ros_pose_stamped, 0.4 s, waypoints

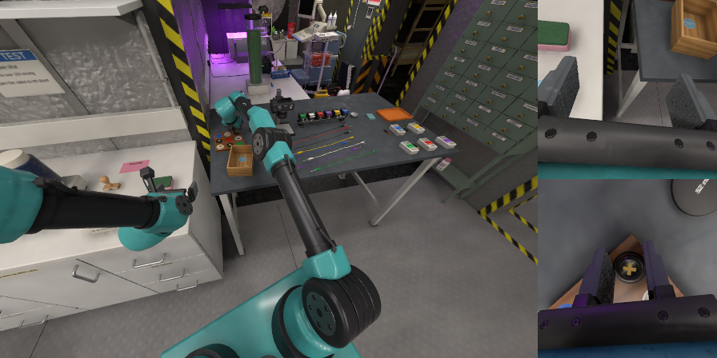R 907 -298 32, 35 -33 -88, -70 -72 -1, 32. L 496 50 149, 84 -36 -39, -39 -92 0, 94. Camera 39 -37 604, 59 -32 -75, -47 -88 0
right_pose: {position: {x: 0.9067, y: -0.2976, z: 0.0321}, orientation: {x: 0.897, y: -0.366, z: 0.231, w: 0.090}}
right_gripper: {position: 0.0323}
left_pose: {position: {x: 0.4963, y: 0.0501, z: 0.1489}, orientation: {x: 0.818, y: -0.168, z: 0.539, w: 0.111}}
left_gripper: {position: 0.0940}

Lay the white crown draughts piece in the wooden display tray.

right_pose: {position: {x: 0.9068, y: -0.2977, z: 0.0357}, orientation: {x: 0.897, y: -0.366, z: 0.231, w: 0.090}}
right_gripper: {position: 0.0438}
